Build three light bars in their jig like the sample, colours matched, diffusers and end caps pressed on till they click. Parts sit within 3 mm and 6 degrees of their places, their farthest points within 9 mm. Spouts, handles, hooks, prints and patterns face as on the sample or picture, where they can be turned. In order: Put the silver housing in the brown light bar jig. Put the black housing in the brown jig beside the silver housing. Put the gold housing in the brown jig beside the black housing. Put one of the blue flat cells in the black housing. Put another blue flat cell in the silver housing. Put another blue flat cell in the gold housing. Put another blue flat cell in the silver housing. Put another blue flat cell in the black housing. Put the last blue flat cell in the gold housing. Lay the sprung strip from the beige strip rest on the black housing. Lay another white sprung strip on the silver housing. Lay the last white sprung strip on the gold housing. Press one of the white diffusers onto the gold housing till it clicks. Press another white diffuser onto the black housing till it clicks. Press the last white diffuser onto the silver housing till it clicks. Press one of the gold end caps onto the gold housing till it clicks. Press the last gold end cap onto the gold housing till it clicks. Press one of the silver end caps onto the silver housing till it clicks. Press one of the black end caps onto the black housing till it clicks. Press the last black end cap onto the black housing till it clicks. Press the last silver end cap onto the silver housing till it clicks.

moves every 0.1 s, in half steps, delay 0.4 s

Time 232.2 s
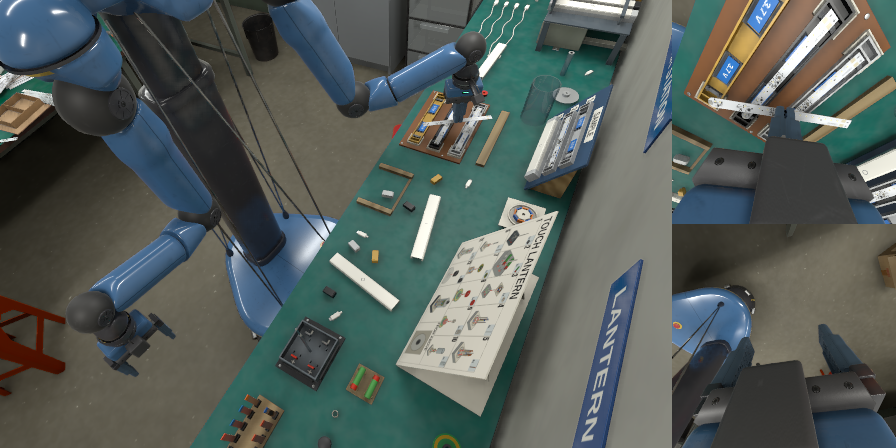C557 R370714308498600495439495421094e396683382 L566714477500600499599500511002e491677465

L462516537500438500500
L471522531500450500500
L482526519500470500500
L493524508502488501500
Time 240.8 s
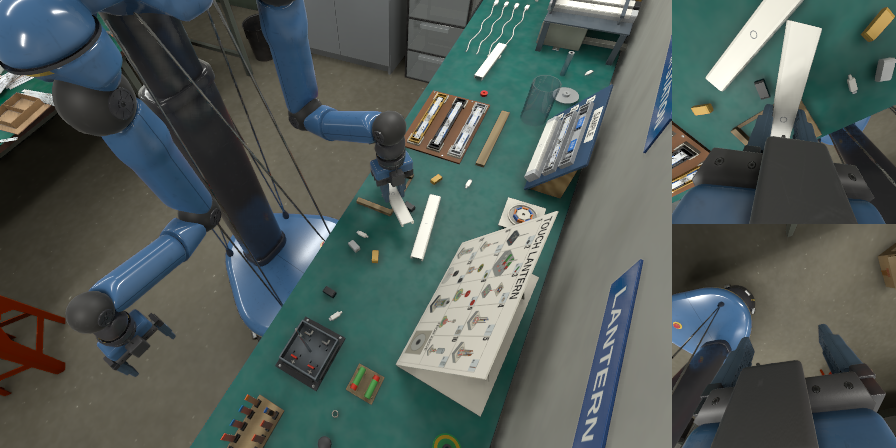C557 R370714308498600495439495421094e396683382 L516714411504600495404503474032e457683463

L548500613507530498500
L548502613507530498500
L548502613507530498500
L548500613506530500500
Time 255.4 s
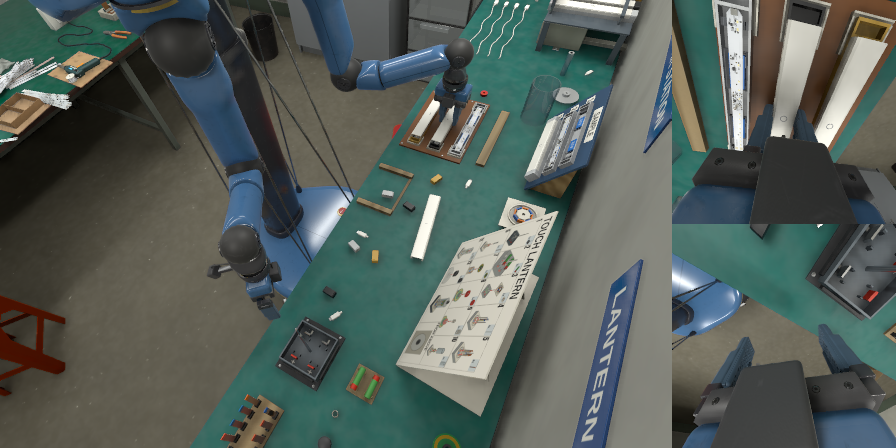C557 R437715339501600495522495403094e420683416 L563723485500600500413500550032e487682499

hold
hold
L500502500
L500506500500500500516
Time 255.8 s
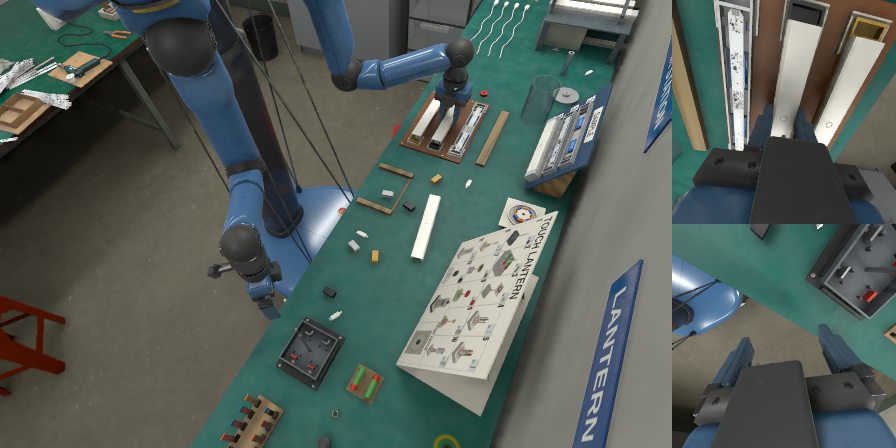C557 R437714339501600495522495403094e420683416 L563722485500600500413500550032e487682499

hold
hold
L500500500
L500498500
L498488499
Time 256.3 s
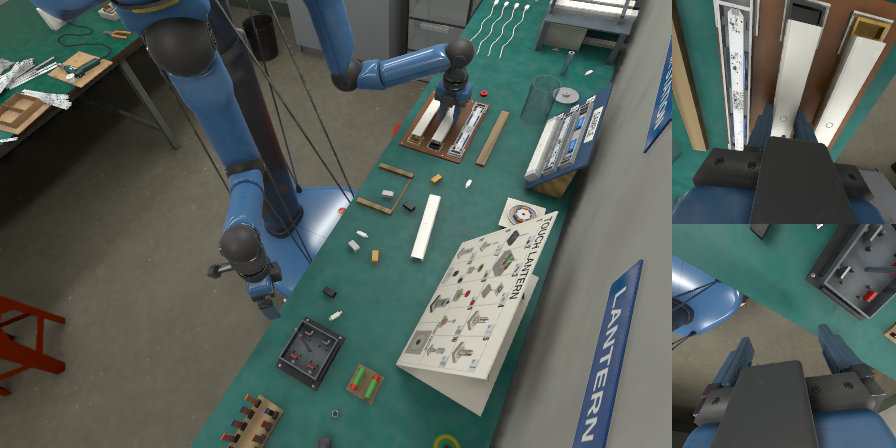C557 R437714339501600495522495403094e420683416 L563723485500600500413500550032e487682499

L498474495
L492466476501498498500
L486468449499496497500
L475478417499496497500
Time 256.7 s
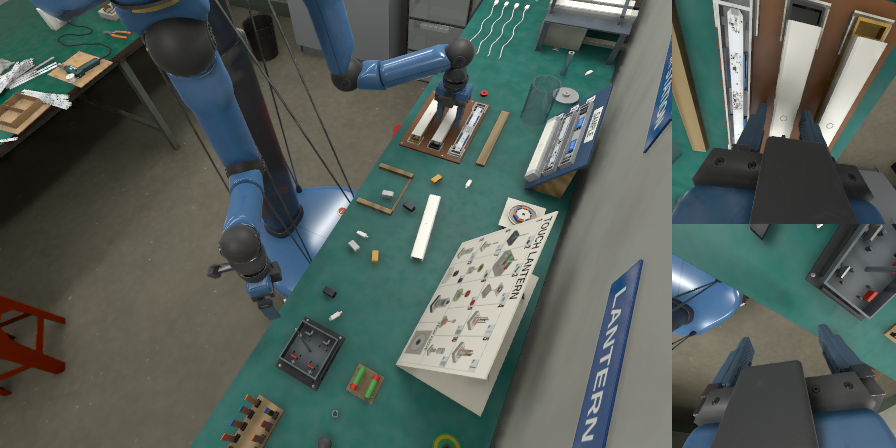C557 R437715339501600495522495403094e420683416 L563723485500600500413500550048e487682499

L469488391499494497500
L465496381498494499500
L464500378499494502500
L462500378500494504500
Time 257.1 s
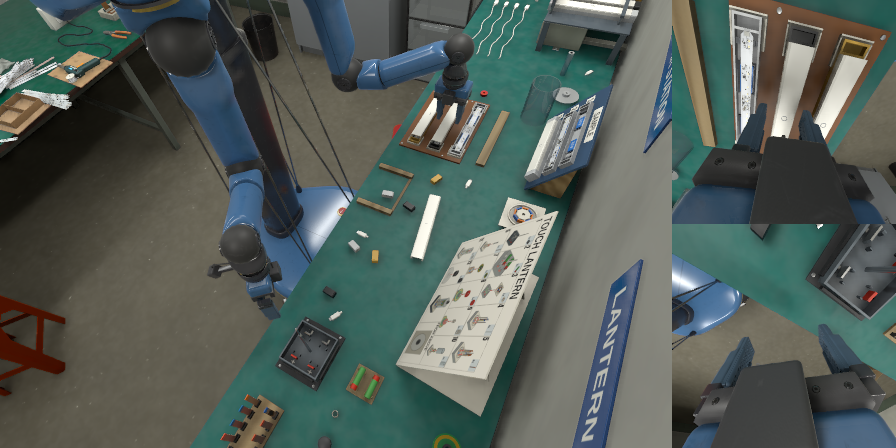C557 R437714339501600495522495403094e420683416 L562717479501600500412501548048e487682499

L462500378500494504500
L465500377499494504500
L465500377499494502500
L463500376500494500500
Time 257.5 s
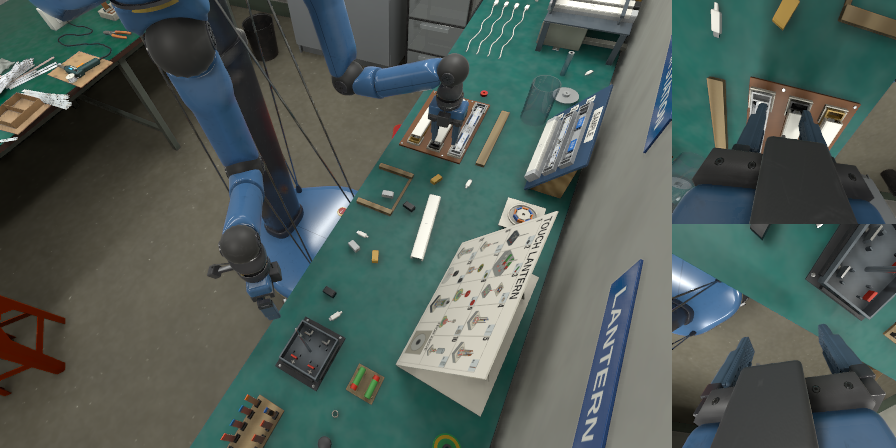C557 R437715339501600495522495403094e420683416 L554715454502600500411502545048e488682494

L465500377498494499500
L465500381497494501500
L466504388499494502500
L473516404
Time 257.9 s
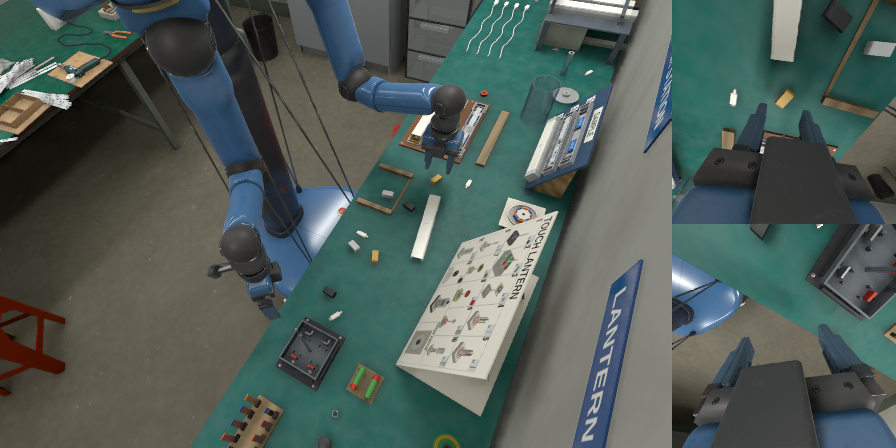C557 R437715339501600495522495403094e420683416 L546715427500600501409500541048e493679482

L478528425498496499500
L487532456
L498528484
L501516496
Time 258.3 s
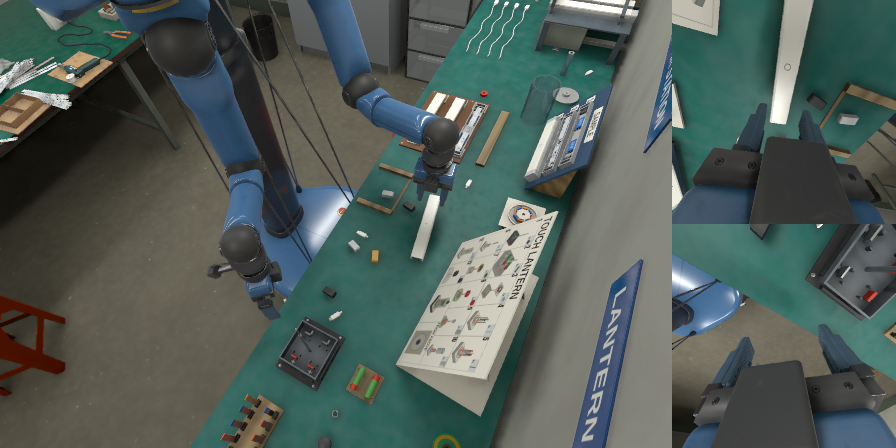C557 R437715339501600495522495403094e420683416 L538716401500600501407499536048e497673467

hold
hold
hold
hold
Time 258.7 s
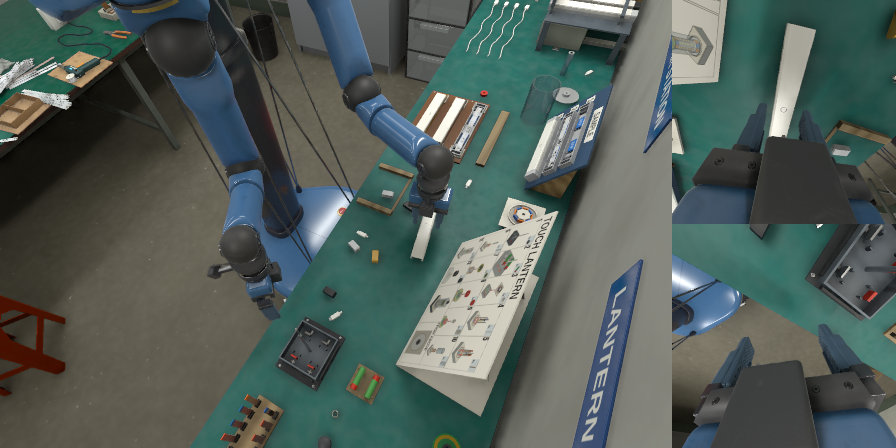C557 R437715339501600495522495403094e420683416 L535722390500600501406500535048e497670460

L499510502
L499518502
L500522500
L500520500500500500477
hold
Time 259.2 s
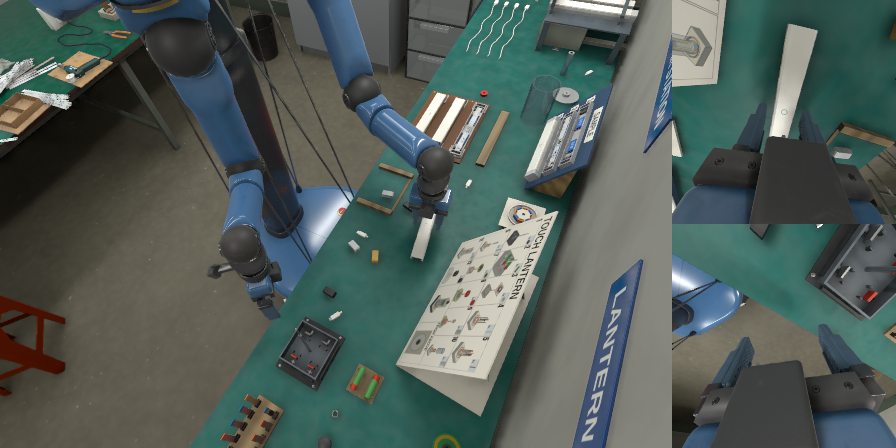C557 R437715339501600495522495403094e420683416 L535723390500600500406500535048e497670460

hold
L500500500
hold
hold
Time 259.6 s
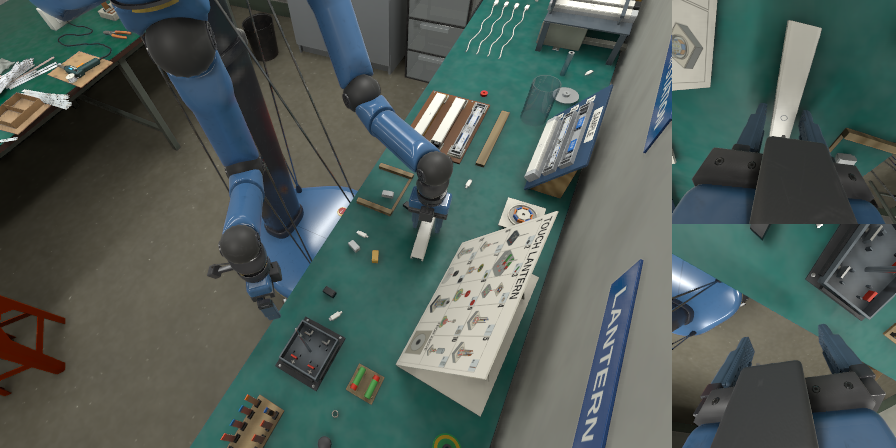C557 R437715339501600495522495403094e420683416 L535727390500600500406500535048e497670460

L500498500
L500488500
L500474500500500500490
L502456505
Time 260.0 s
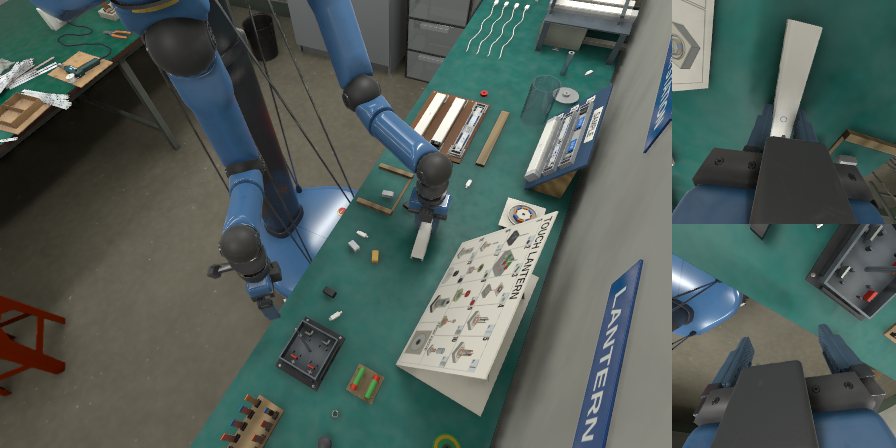C557 R437715339501600495522495403094e420683416 L535727390500600500406500535032e497670461

L507446516
L520452542500502500500
L535464570500504500500
L546480591500506500500
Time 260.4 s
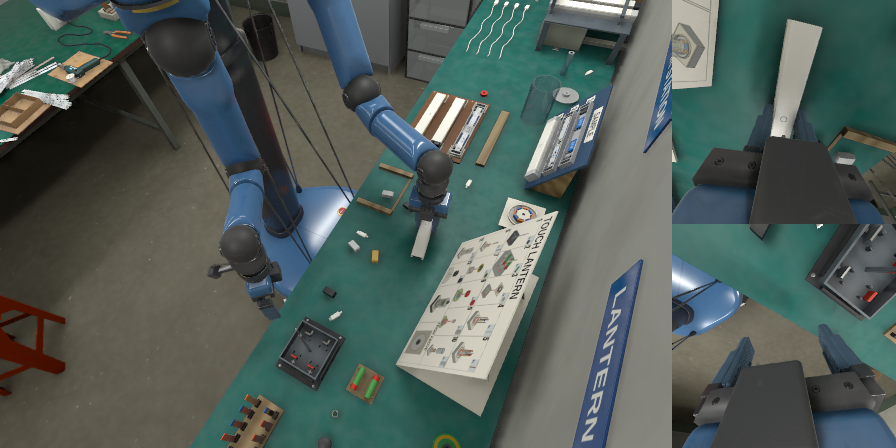C557 R437715339501600495522495403094e420683416 L535726390500600500406500535032e497670461

L551494601502506501500
L551500606502506501500
L553500607500506500500
L553500607500506500500
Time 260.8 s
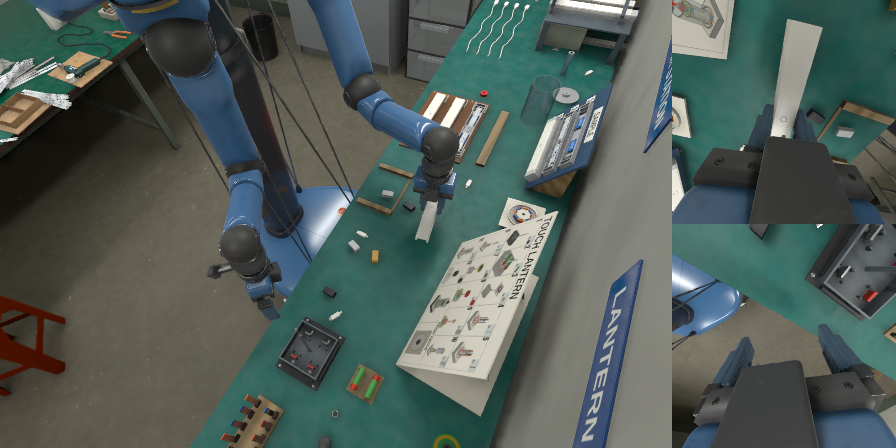C557 R437715339501600495522495403094e420683416 L539715399500600500407500536032e498672466

L551500606503506499500
L551500606503504499500
L554500605500504500500
L554500605500506500500
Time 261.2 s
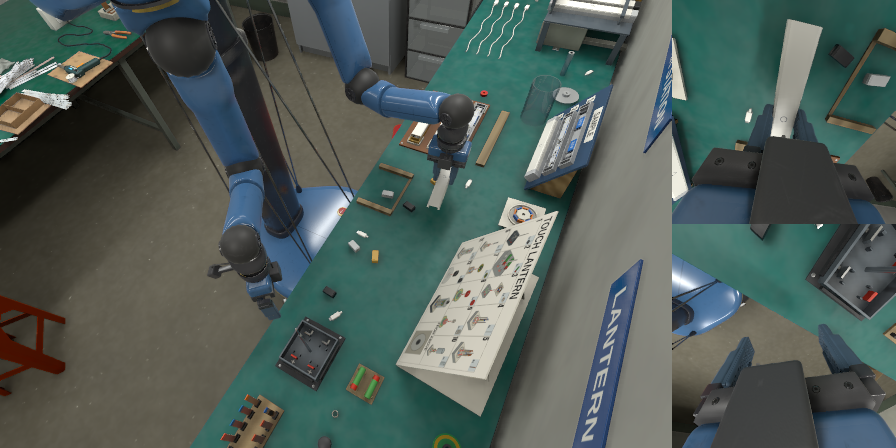C557 R437715339501600495522495403094e420683416 L549714419499600500408500540032e498677478

L554500605503506499500
L551502601503506499500
L546506595
L540514580500504500500
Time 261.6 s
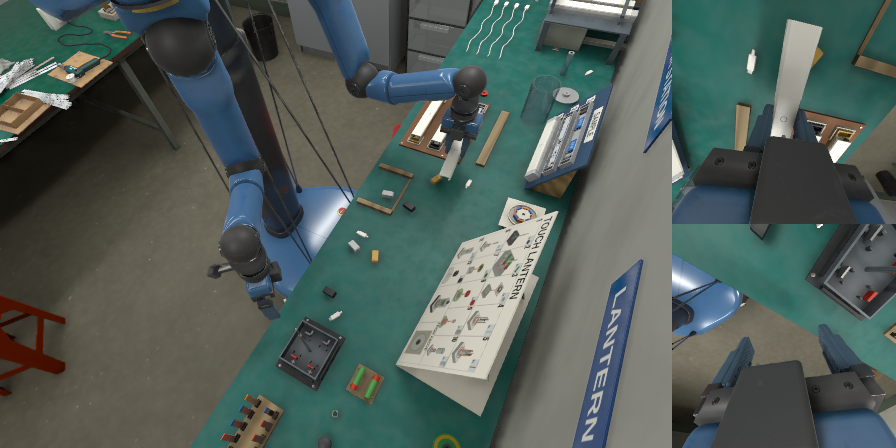C557 R437715339501600495522495403094e420683416 L561714443499600500410500544032e498679487

L532522560501504498500
L519526533
L506524511
L501514503
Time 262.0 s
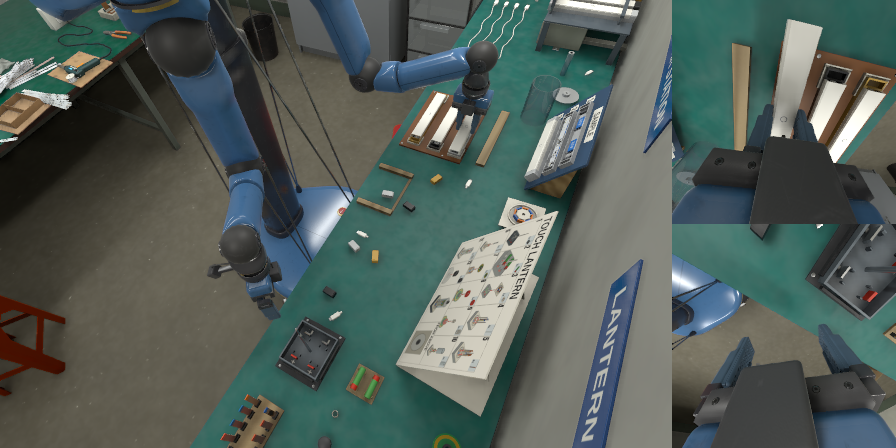C557 R437715339501600495522495403094e420683416 L573714468499600500412499548032e501679493

hold
hold
L500506500
L500512500
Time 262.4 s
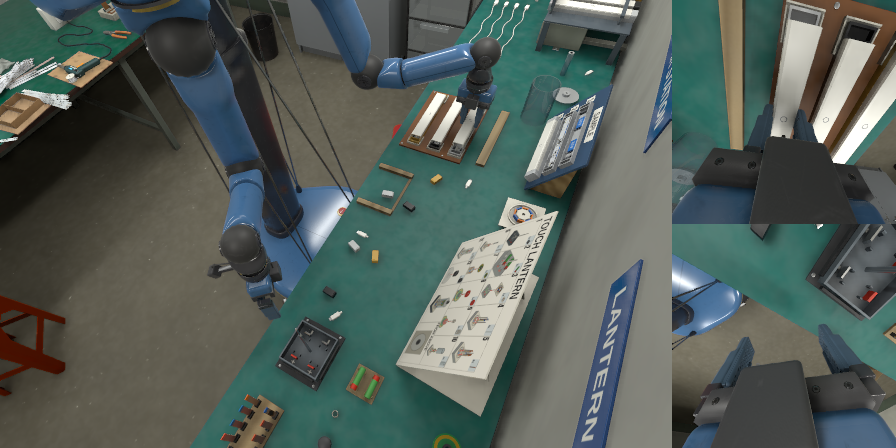C557 R437714339501600495522495403094e420683416 L577719476500600500413500549032e502679495

L500514500
L500510500
L500508500
L498508499
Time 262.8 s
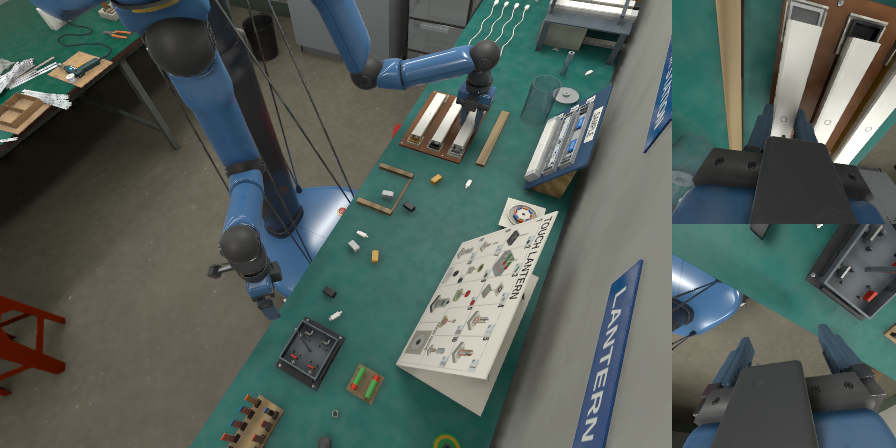C557 R437715339501600495522495403094e420683416 L577721477500600500413500549032e501679495

L498512499500500500500
L497518501
L496524500
L495528502
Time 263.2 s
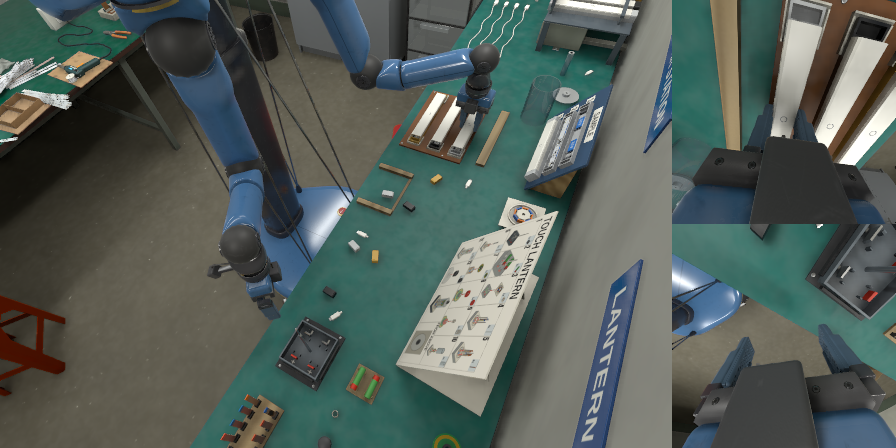C557 R437715339501600495522495403094e420683416 L578723477500600500413500549032e501679495

L495528502
hold
hold
L497520501
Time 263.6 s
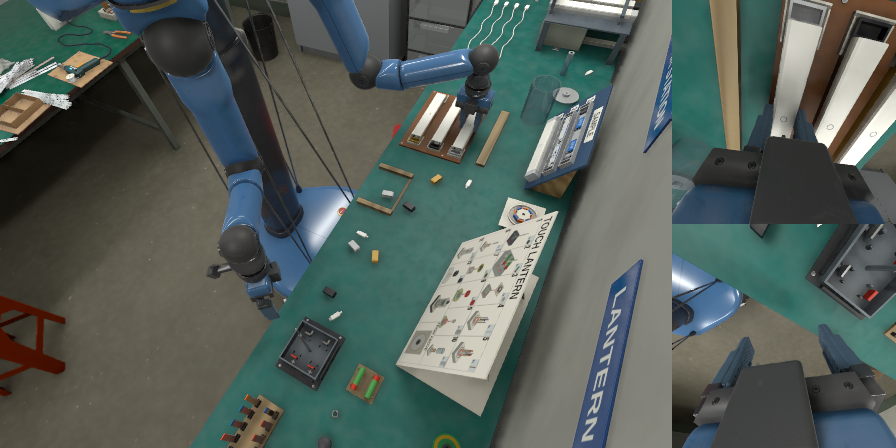C557 R437715339501600495522495403094e420682416 L577724477501600500413500549032e501679495

L497514501
L500508500
L500500500
L500496500
L500492500
hold
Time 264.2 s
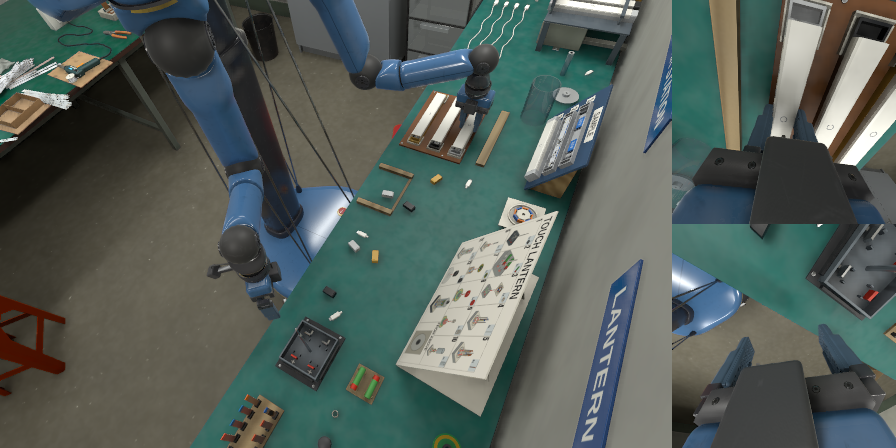C557 R437715339501600495522495403094e420683416 L577724477500600500413500549032e501679495

L500494500
hold
hold
hold
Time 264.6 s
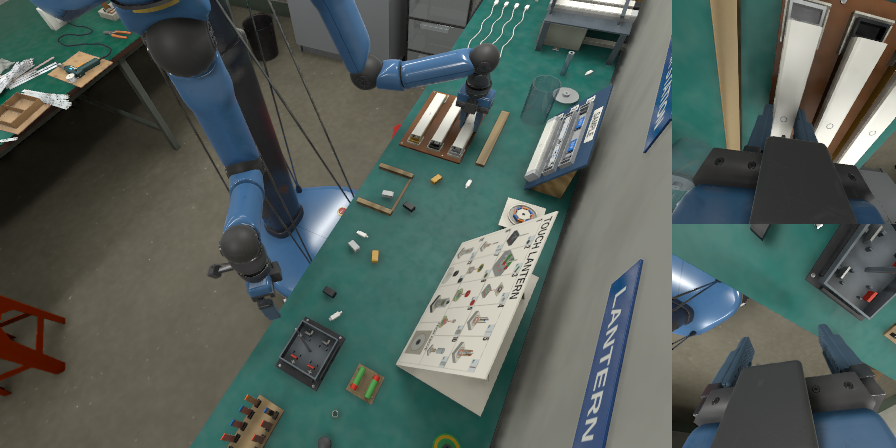C557 R437714339501600495522495403094e420683416 L577723477500600500413500549032e501679495

hold
L500502500
L500506500500500500516
hold
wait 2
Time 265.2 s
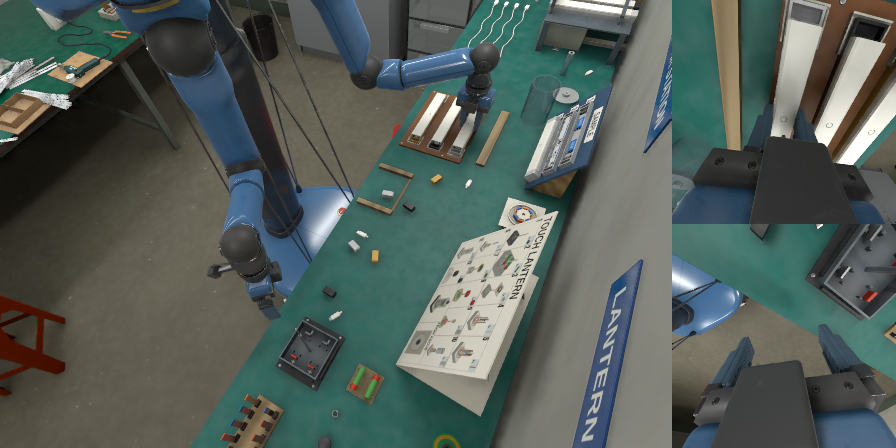C557 R437714339501600495522495403094e420683416 L577723477500600500413500549032e501679495

hold
hold
L500498500
L500488500
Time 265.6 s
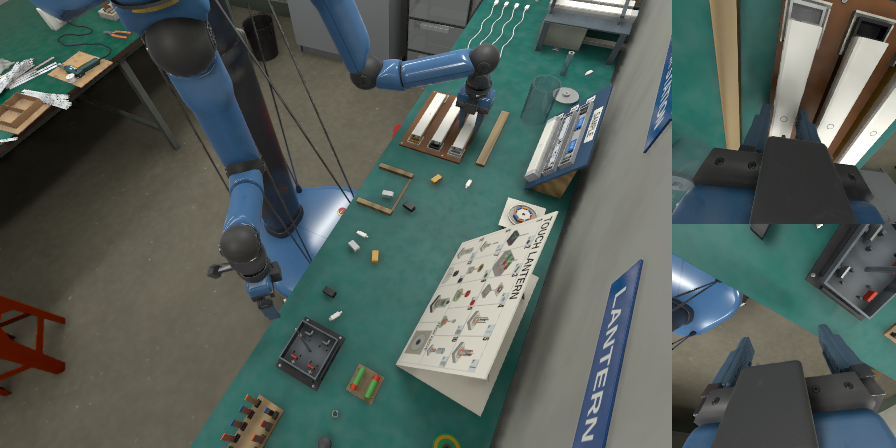C557 R437714339501600495522495403094e420683416 L578724477500600500413500549045e501679495

L497474497500498500500
L486466482500486500500
L471466459500470500500
L452476430500450500500
L436488411499436502500
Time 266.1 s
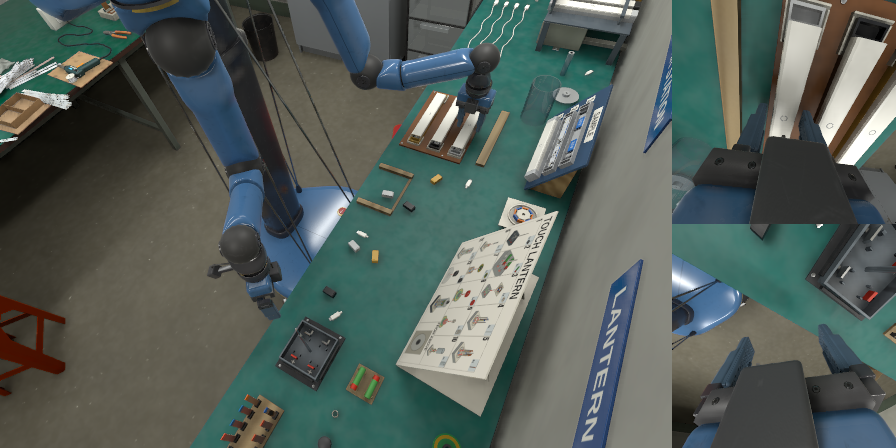C557 R437715339501600495522495403094e420683416 L578723477500600500413500549048e501679495

L427496401499428502500
L429498397500424500500
L431502398500426500500
L433506403497430501500
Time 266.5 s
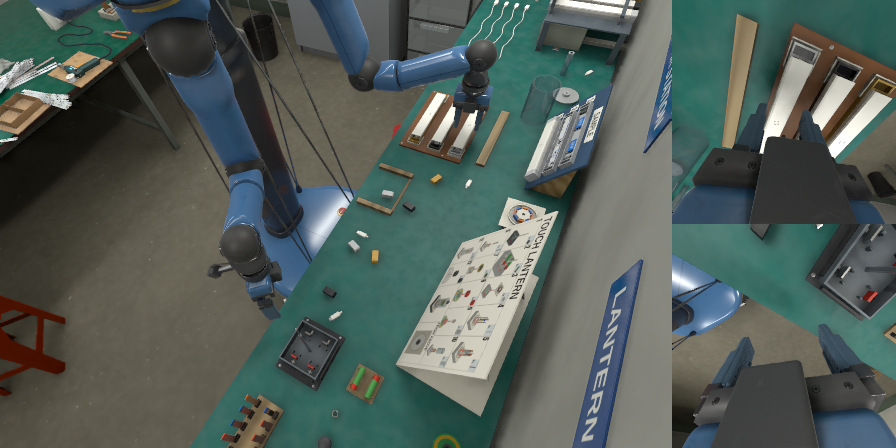C557 R437714339501600495522495403094e420683416 L571716468500600500404500529048e499679493

L440516417497438501500
L453524434499450502500
L474528462499472502500
L491528484497490501500
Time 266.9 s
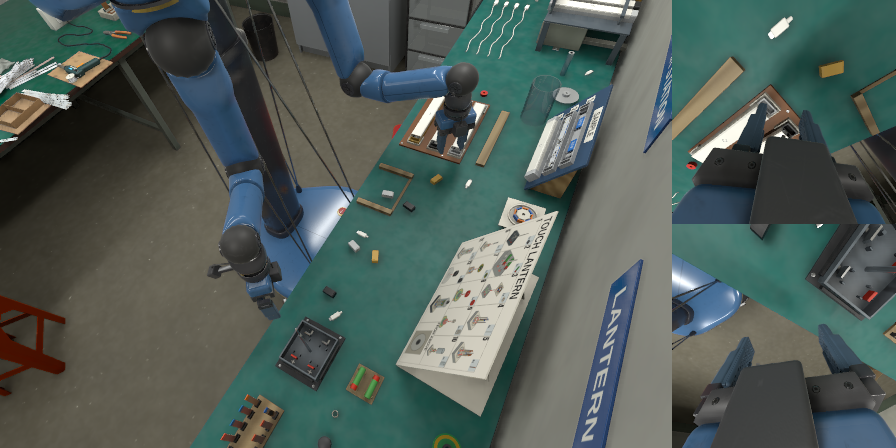C557 R437715339501600495522495403094e420683416 L556715445500600501404500474048e493680489

L497518497
L500506500500500500500
L500500500
hold
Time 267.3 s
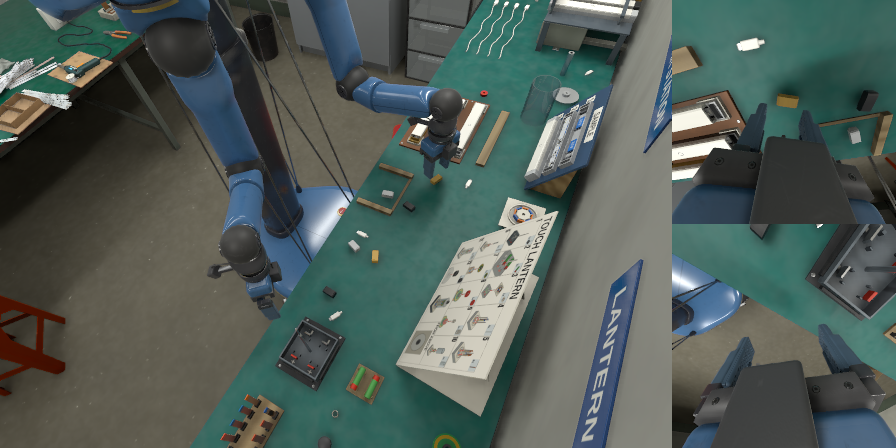C557 R437715339501600495522495403094e420683416 L546719432500600501418500442048e491680486

L500502500
L500508500
L500516500
L500520500
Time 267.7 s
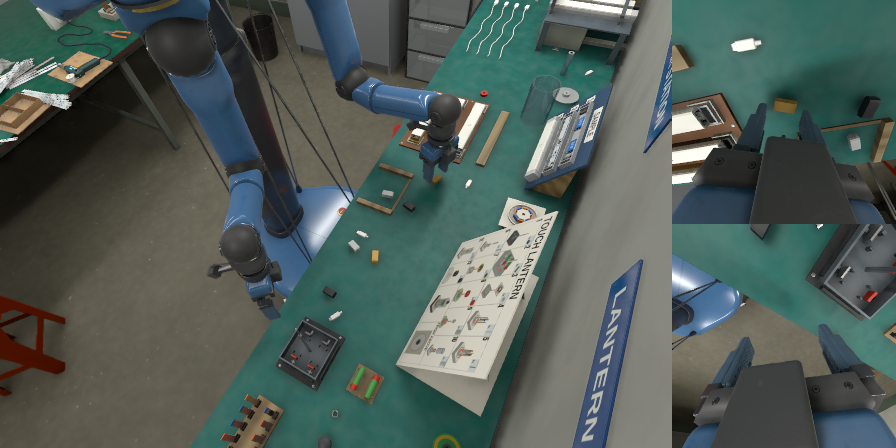C557 R437714339501600495522495403094e420683416 L546722431500600500420500440048e491680486

L500518500498500499476
L500510500
L500504500
hold
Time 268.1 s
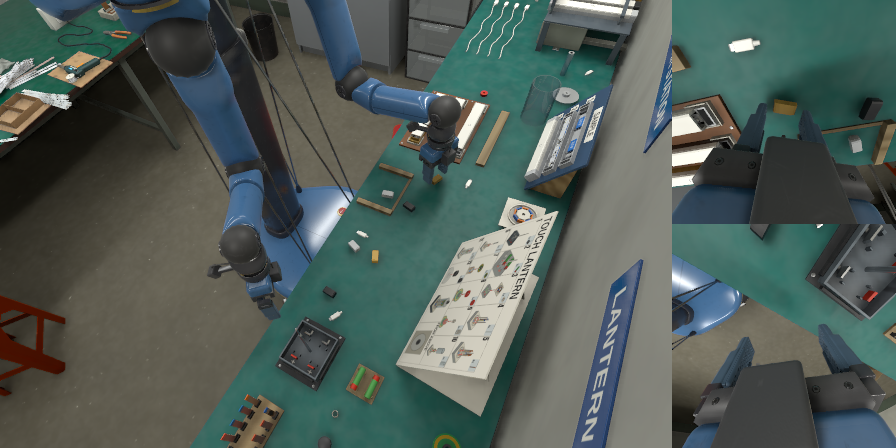C557 R437715339501600495522495403094e420683416 L545724431499600500420500440048e490680486

hold
hold
L499496502
L500486500
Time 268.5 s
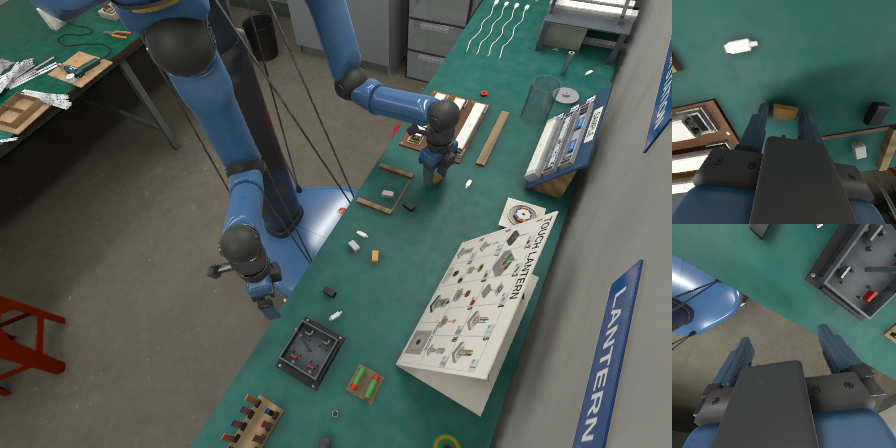C557 R437715339501600495522495403094e420683416 L546727431500600499420499440037e490680487

L499472502
L502456507500502500500
L505446521500508500500
L513452554500522496500
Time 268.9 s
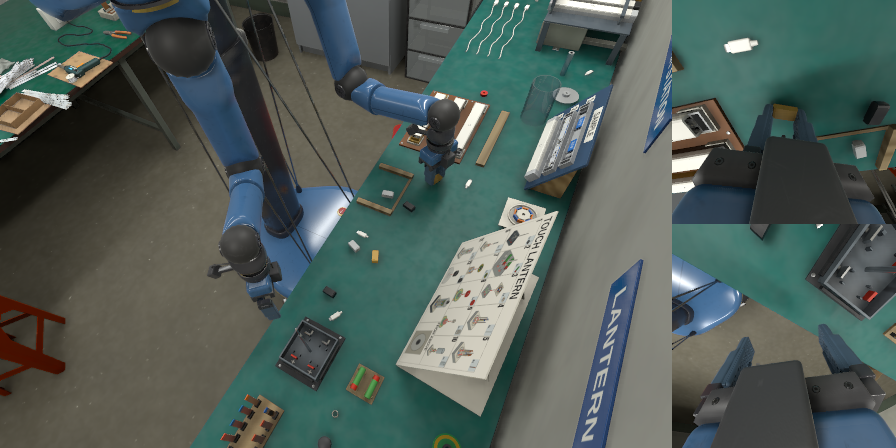C557 R437715339501600495522495403094e420683416 L545726431500600499420499440032e490681487

L520468587497534492500
L524484608497540492500
L526494620500544494500
L527500622504546495500
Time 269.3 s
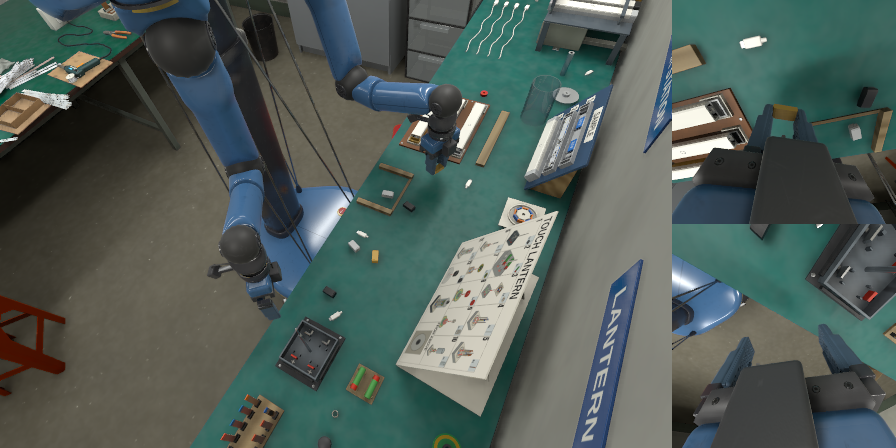C557 R437715339501600495522495403094e420683416 L546716434500600499417500444032e490680487

L527502622506546496500
L527502624508546497500
L527500624508546497500
L527500624508546497500
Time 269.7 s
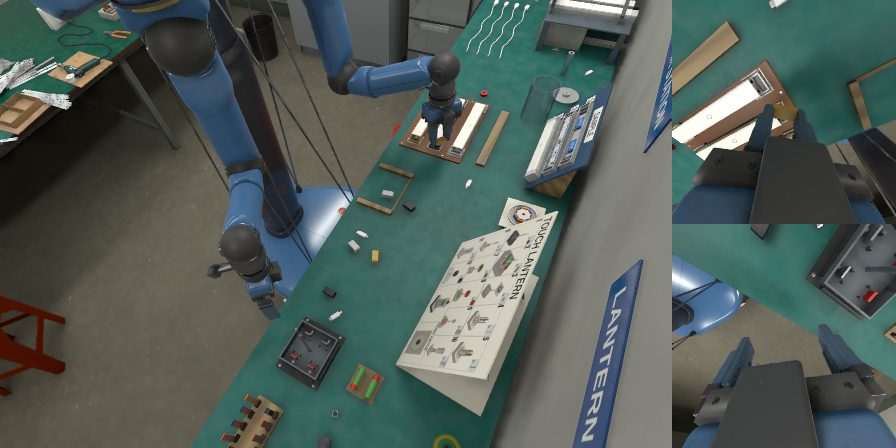C557 R437714339501600495522495403094e420683416 L551713455504600496405503469032e484682496

L527500624507546498500
L526502620506544500500
L525506613507542503500
L520512598506536507500
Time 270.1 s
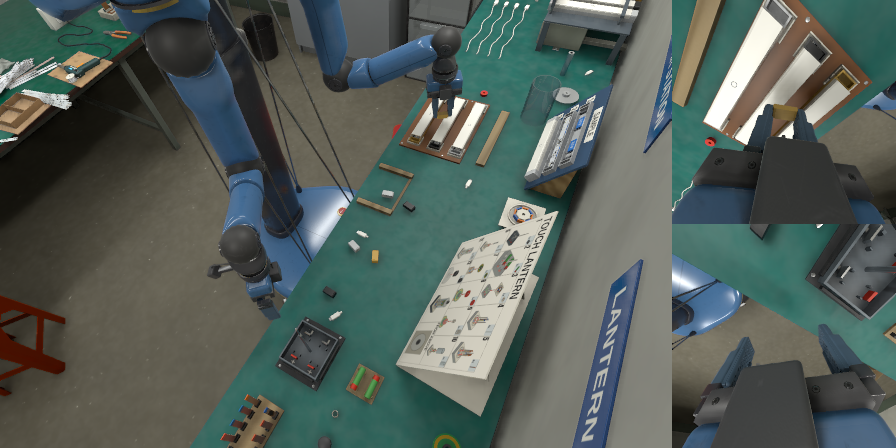C557 R437715339501600495522495403094e420683416 L557713485506600498401506508032e481683500

L514518579503530508500
L508522546502518507500
L502524518500506504500
L501514503
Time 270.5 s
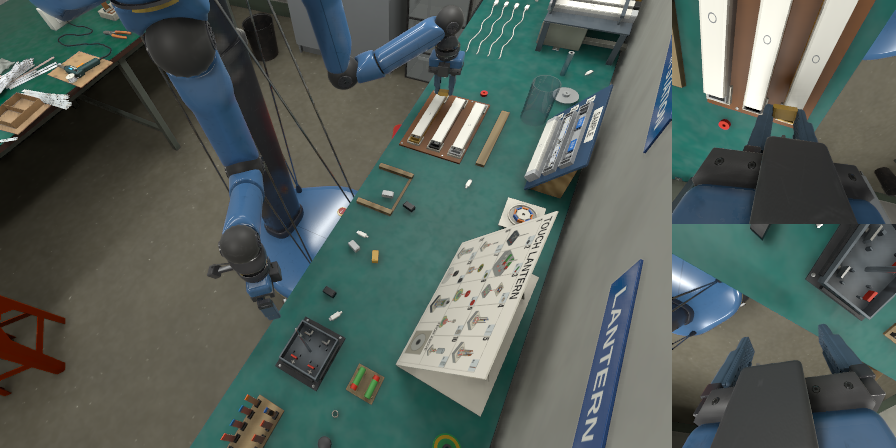C557 R437715339501600495522495403094e420683416 L563714511504600500408504540032e484682502

hold
L500500500
hold
hold
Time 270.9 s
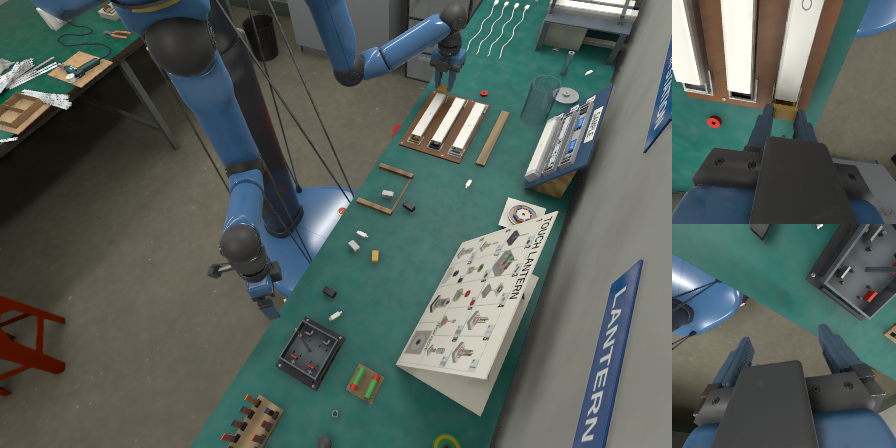C557 R437714339501600495522495403094e420683416 L564719519500600500413500550032e489682504

hold
L501504498
L499508497
L499510497
L498510499
L498510499
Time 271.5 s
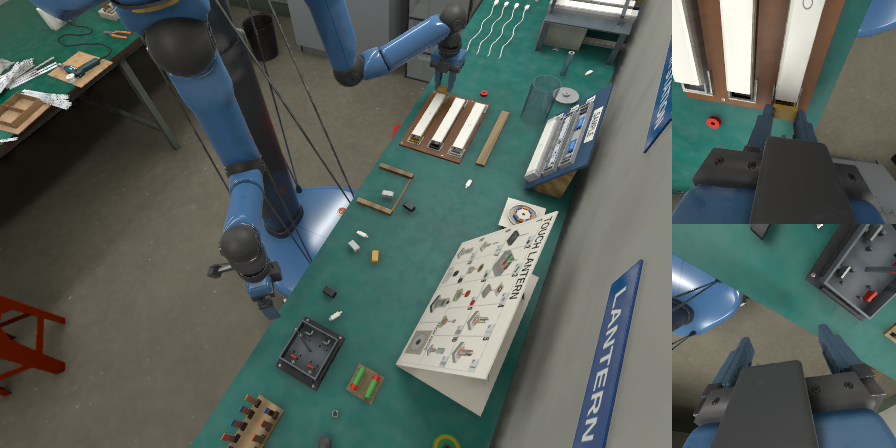C557 R437715339501600495522495403094e420683416 L564719519500600500413500549032e489682504

L500512500
L500512500
L498512499
L498518499
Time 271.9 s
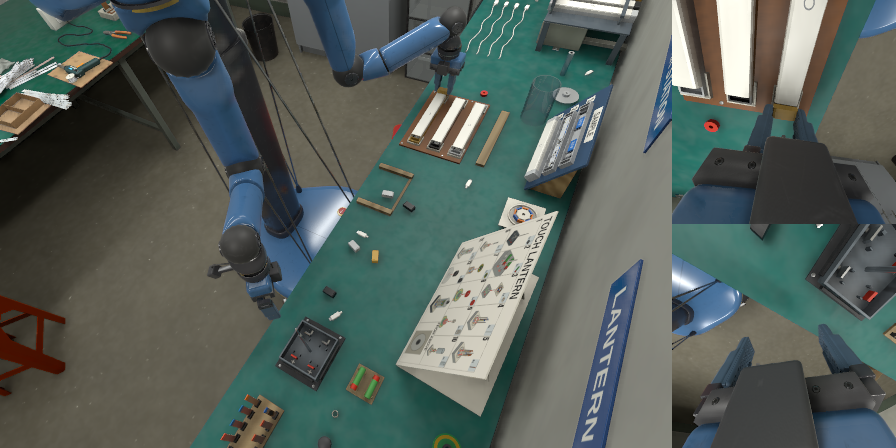C557 R437715339501600495522495403094e420683416 L564721519500600500413500549032e488682504

L496524499
L496526499
hold
hold
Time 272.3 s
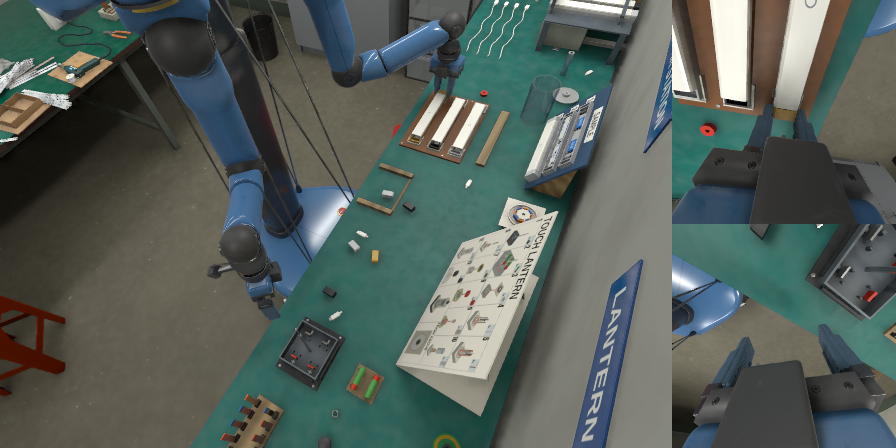C557 R437715339501600495522495403094e420683416 L564723519500600500413500549032e487682504

L498520499
L498512499
L500506500
L500502500
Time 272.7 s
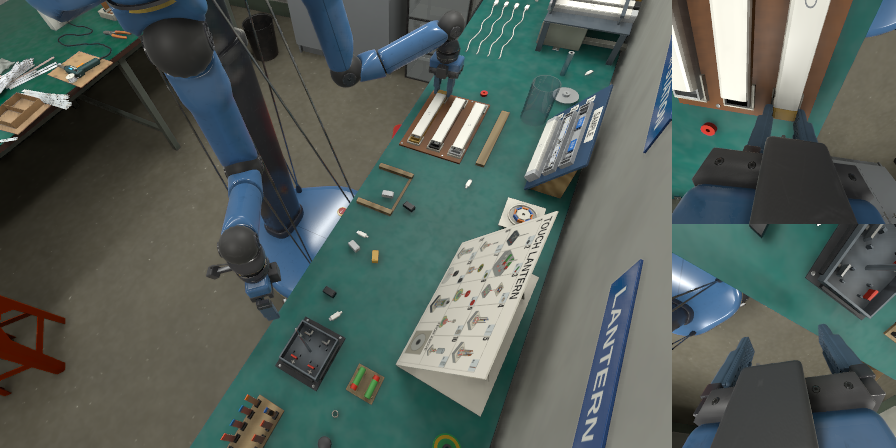C557 R437715339502600495522495403094e420682416 L564723519501600500413501549032e487682504

L500496500
L500492500
hold
hold
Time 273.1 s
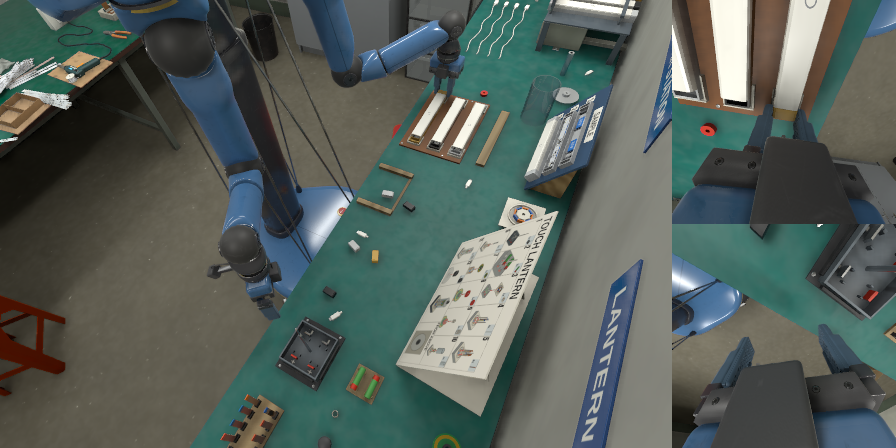C557 R437715339501600495522495403094e420683416 L564723519500600500413500550032e487682504

hold
L500492500
L500486500
L500482500
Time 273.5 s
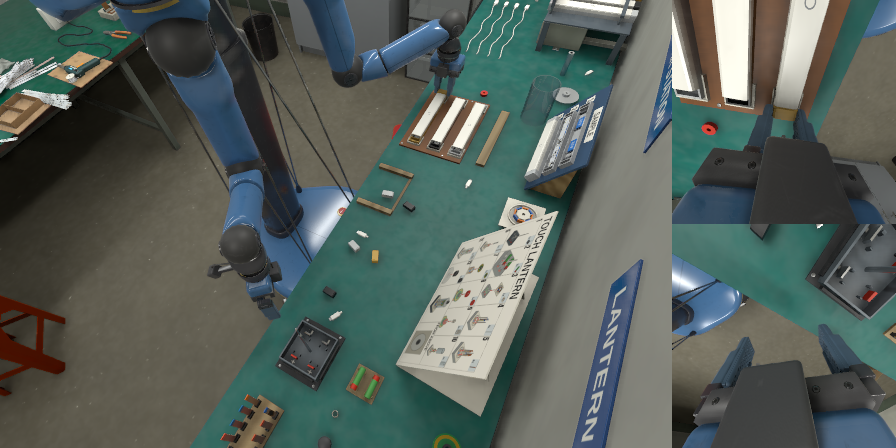C557 R437714339501600495522495403094e420683416 L564722518500600500413500549032e487682504

L500484500
hold
L500498500
hold
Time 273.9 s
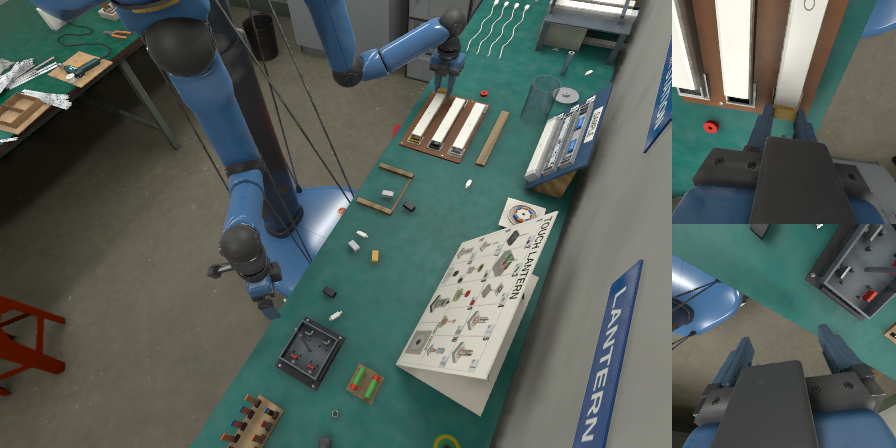C557 R437714339501600495522495403094e420683416 L564721518500600500413500549032e488682504

hold
L501504503
L501508503
L500510500
L498510499
L498512499
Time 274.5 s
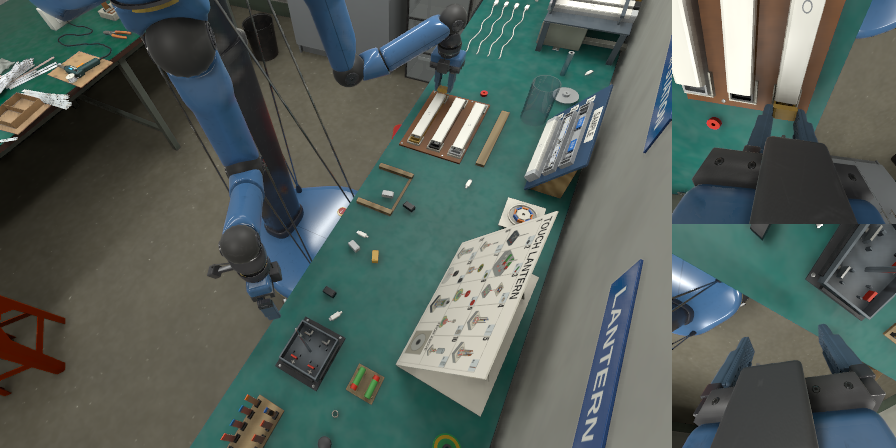C557 R437715339501600495522495403094e420683416 L564719518500600500413500549032e488682504

L500512500
L500512500
L500512500
L498516499
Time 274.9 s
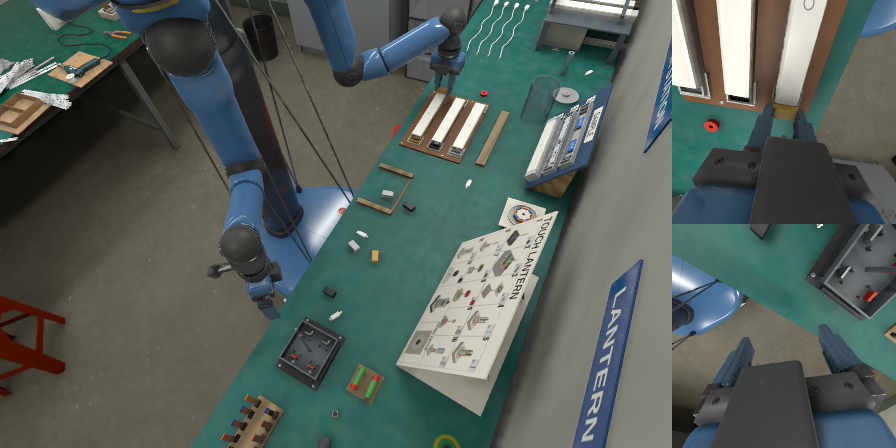C557 R437715339501600495522495403094e420683416 L564721519500600500413500549032e488682504

L498520499
L496528499499500502500
L494534500
L494536500
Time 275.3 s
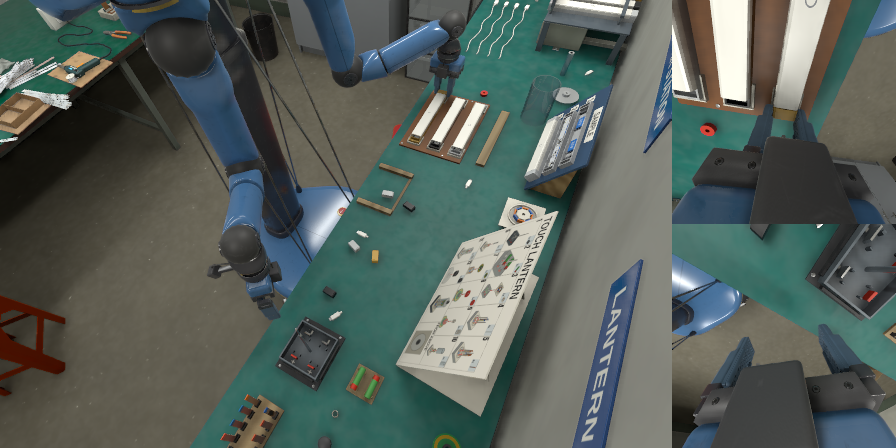C557 R437715339501600495522495403094e420683416 L564723519500600500413500549032e487682504

hold
hold
L496526500
L498516499
